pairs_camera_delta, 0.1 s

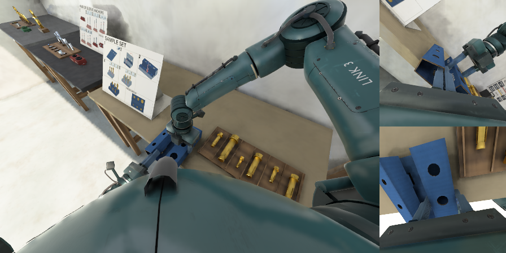R -26 79 553, -1 62 78, 82 45 -35, 54. L -133 105 536, 57 -65 51, 66 -1 -75, 2. Base. Head -9 52. Camera 523, 0 -62 -78

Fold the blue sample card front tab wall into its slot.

R: position x=+2 y=+1 z=+3 rotation rx=-0.2 ry=+0.3 rz=-0.1 grip=-4 | L: position x=+2 y=+8 z=+3 rotation rx=+6.0 ry=-6.7 rz=+5.3 grip=-2 | base forward=+0 left=+0 turn_left=+0.0 | head pan=+0.1 tilt=-0.1
